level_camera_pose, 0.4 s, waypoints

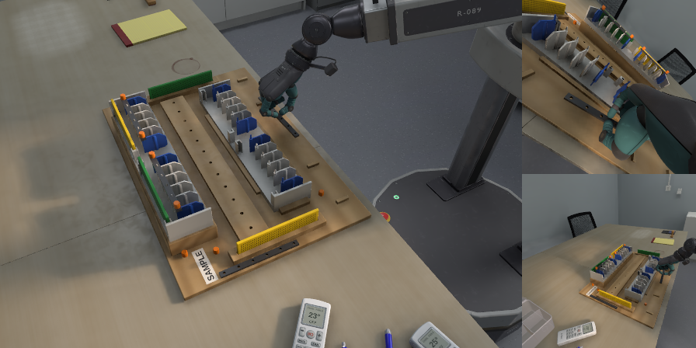R 33 731 887, 1 100 0, -89 1 -46, 0, tips 18 37 104, 20 57 104, 7 32 73, -8 29 66, -17 30 58. Base. Camera 774, -1 73 69, 100 1 0
R508683472501600500411501454000t500500500i500500500m500500500r500500500l500500500 B500500500

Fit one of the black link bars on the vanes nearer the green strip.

R506674472501600500411501455000t500504497i501495497r500500499l501500501
